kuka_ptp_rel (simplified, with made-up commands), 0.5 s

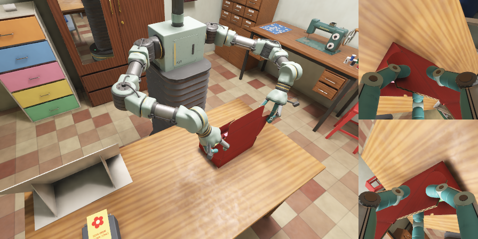R joints 90 42 -94 82 -89 68 -6, 611 -162 205, 18 51 -84, -89 -27 -36, 30, tips 0 -23 147, 20 10 147, -20 12 147. L joints 80 41 -76 83 -105 80 -6, 610 151 205, 19 -51 -84, 88 -29 37, 30, tips 0 23 147, 20 -11 147, -20 -12 147. Torso joints 383. Base. Camera 926 -585 876, -58 39 -71, 55 83 1

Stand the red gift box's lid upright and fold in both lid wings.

R: PTP_REL {A1 -1.51, A2 4.32, A3 -0.15, A4 9.05, A5 0.42, A6 -8.47, A7 38.55}
R: SET_index({index_x -1.0, index_y 1.9, index_z 0.0})
R: SET_middle({middle_x 0.9, middle_y -1.2, middle_z 0.5})
L: PTP_REL {A1 -5.86, A2 3.50, A3 5.57, A4 8.85, A5 -2.20, A6 -3.95, A7 38.12}
L: GRIP(29.2)
L: SET_index({index_x -1.1, index_y -0.8, index_z -1.1})
